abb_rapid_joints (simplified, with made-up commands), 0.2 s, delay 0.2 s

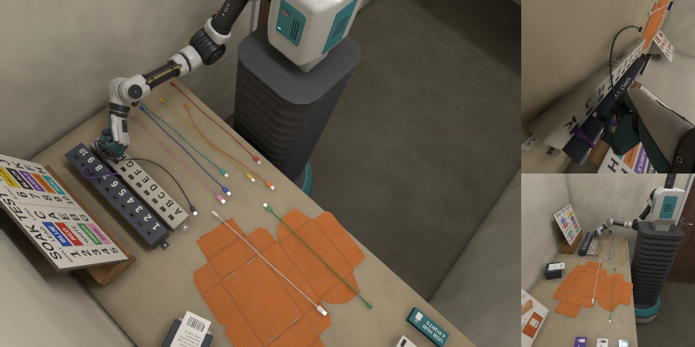R joints 18 14 79 52 -50 -132, 612 -266 893, 88 -17 -45, 6 97 -25, 0, tips 17 38 107, 19 52 108, 7 45 63, -11 43 56, -22 41 51. Torso joints 458. Base. Camera 737 410 2041, -36 -21 -91, -68 72 11
MoveAbsJ [17.5,13.8,79.1,52.2,-49.7,-131.8], v10, fine, tool0;
g_MoveTo 0.0;
Set_thumb [17.0,37.9,106.9];
Set_index [19.0,51.6,108.4];
Set_middle [6.7,44.9,63.4];
Set_ring [-10.6,43.0,56.3];
Set_little [-22.2,41.5,51.4];
Set_torso [458.1];
Set_base [0.0,0.0,0.0];

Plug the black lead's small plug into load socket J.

MoveAbsJ [18.1,11.6,78.5,44.7,-50.0,-128.3], v150, fine, tool0;
Set_thumb [18.1,43.0,103.9];
Set_index [20.0,47.6,105.4];
Set_middle [6.7,44.9,64.1];
Set_ring [-10.5,41.9,57.2];
Set_little [-22.0,41.0,52.0];
Set_base [0.1,-0.1,0.0];
